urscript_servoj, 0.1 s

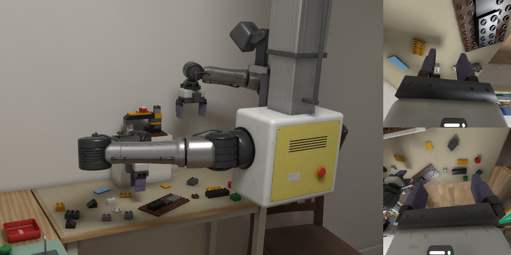R joints 109 8 -90 78 -72 96 -109, 528 37 310, 0 0 -100, 0 -100 0, 94. L joints 83 62 -94 117 83 -83 -44, 448 304 71, -1 0 -100, -99 16 1, 46. Torso joints 418. Base. Camera -1098 1057 734, 82 -52 -24, -52 -85 5
servoj([1.9026, 0.1461, -1.5698, 1.3653, -1.2583, 1.6840, -1.9038]) # right
rq_move(0) # right
servoj([1.4523, 1.0899, -1.6331, 2.0416, 1.4530, -1.4473, -0.7698]) # left
rq_move(131) # left
set_torso([0.418])
set_base([0.000, 0.000, 0.0000])

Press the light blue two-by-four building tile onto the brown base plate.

servoj([1.9005, 0.1470, -1.5709, 1.3683, -1.2596, 1.6818, -1.9027]) # right
servoj([1.4529, 1.0234, -1.6154, 1.7982, 1.4766, -1.4456, -1.3225]) # left
rq_move(51) # left
set_torso([0.421])
set_base([0.000, 0.000, -0.0002])
